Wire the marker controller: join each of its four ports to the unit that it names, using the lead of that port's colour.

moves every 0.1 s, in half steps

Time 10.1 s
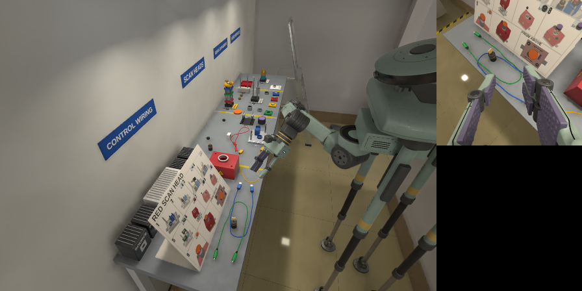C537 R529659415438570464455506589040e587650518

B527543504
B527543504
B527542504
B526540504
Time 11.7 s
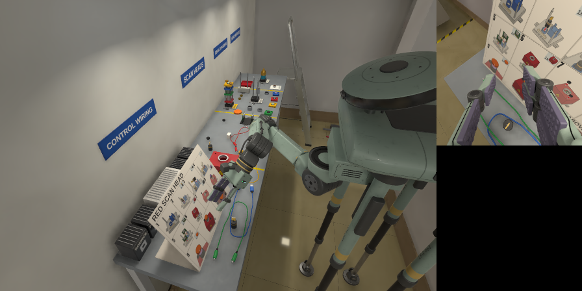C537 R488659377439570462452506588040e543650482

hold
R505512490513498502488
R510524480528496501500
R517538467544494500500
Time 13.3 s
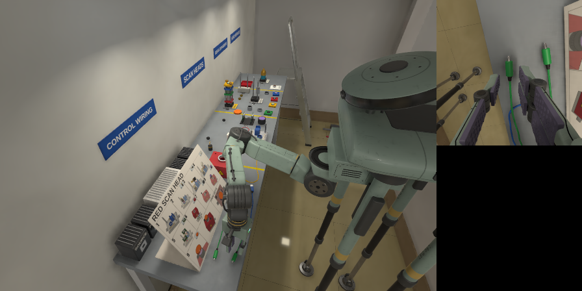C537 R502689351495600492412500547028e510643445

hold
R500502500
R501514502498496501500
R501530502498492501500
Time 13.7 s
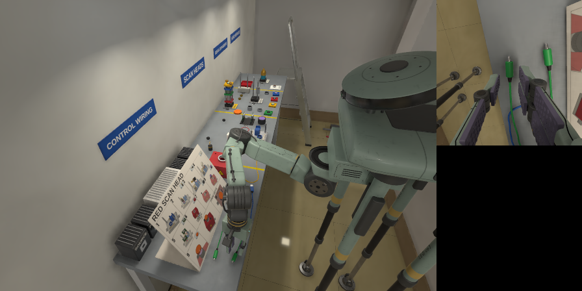C537 R502691351495600491411500546028e510645446

R499536503500492500500
R499536503e500516506
R501530502500498500500e501510504
R500524500e500506500
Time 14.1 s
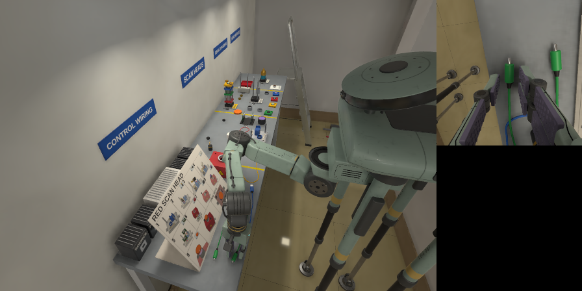C537 R502698352496600491410500543028e510648447

R500514500e500504500
Re500502500
hold
R500502500500500500472
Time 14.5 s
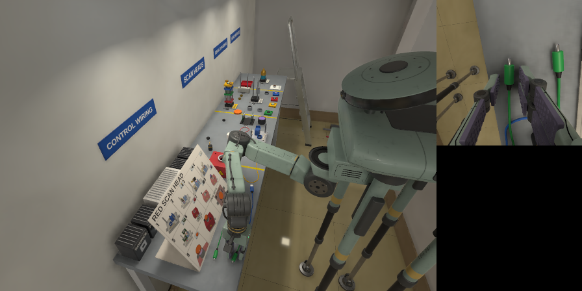C537 R502700352496600491409500542028e510649447

hold
hold
hold
hold
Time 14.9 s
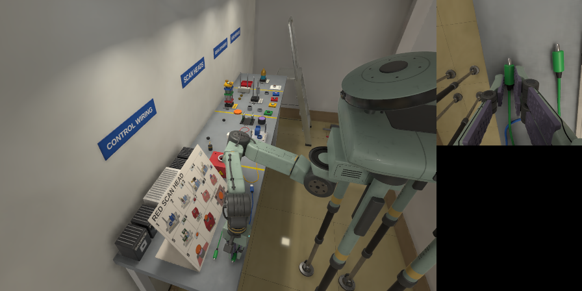C537 R502700352496600492409500542013e510649447

hold
hold
hold
R500476500
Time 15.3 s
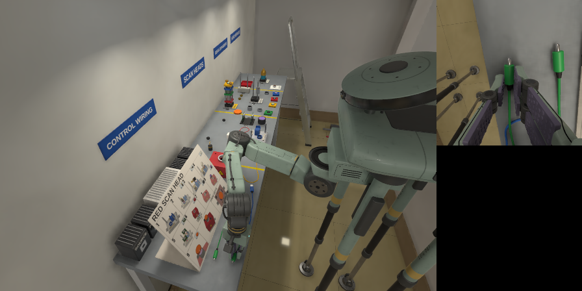C537 R502700352496600491409500542012e510649447

R501448504
R504422520502506506500
R507408540502512514500e530442528
R514412567504518524500e550436551
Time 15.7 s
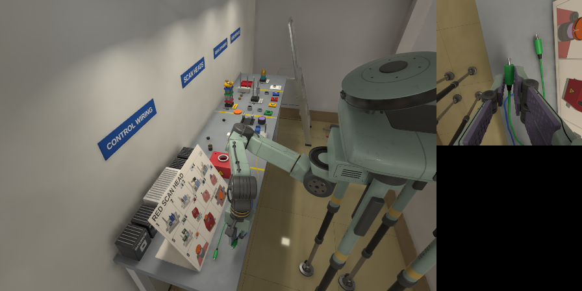C537 R503682358488599492412493548012e513641450

R518424587504522532500e567444569
R519432597504524532500e577456576
R519436603504524530500e584470578
R517442608504526524500e586486577
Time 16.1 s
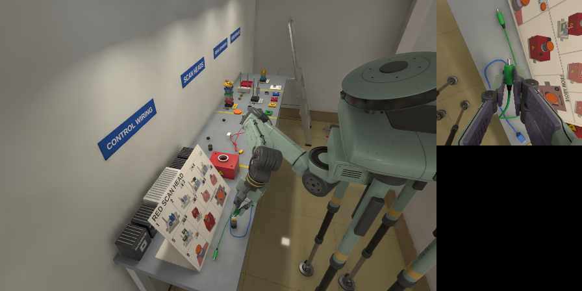C537 R507669376466594497424474560012e529632466

R514448613502526520500e596496576
R513454616501526516500e620492576
R511460616501524510500e628496570
R510464621502524508500e638500560
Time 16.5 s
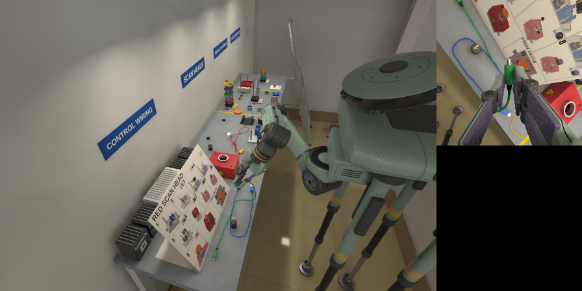C537 R510658404454589506442465573012e553631482

R506468622503524510500e632512549
R504472621502526514500e636514535
R499476620503526516500e629522527
R496482623506524519500e631522514
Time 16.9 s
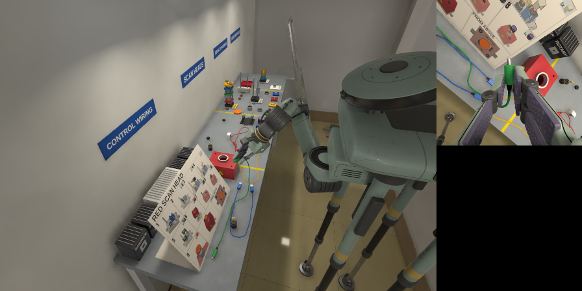C537 R511652430448584517460459582012e582635491

R492486623507524521500e617534510
R490488623506524525500e597556508
R488490624507522527500e573572505
R485492627507522527500e567580505
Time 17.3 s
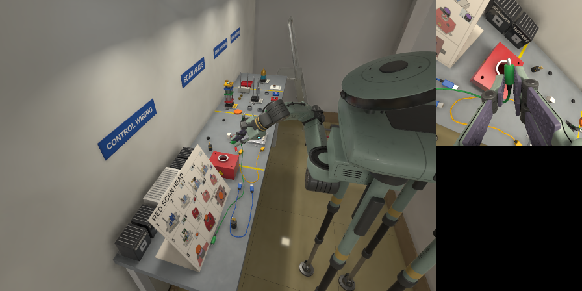C537 R509650457438572530483450585012e604646492

R480496618503522528500e554574499
R458512604499522528500
R433530585492520528500
R409550549485518524500
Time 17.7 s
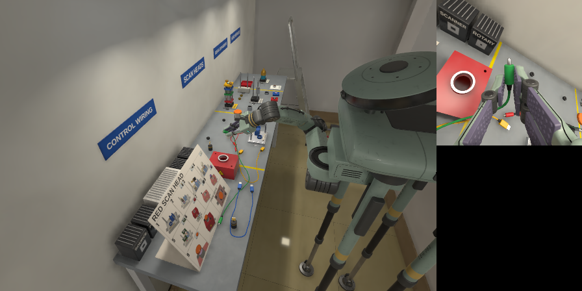C537 R499653477430561537506452588012e610661493

R399562514477514518500
R400574491470508516500
R403584481463504516500
R418586474457500516500
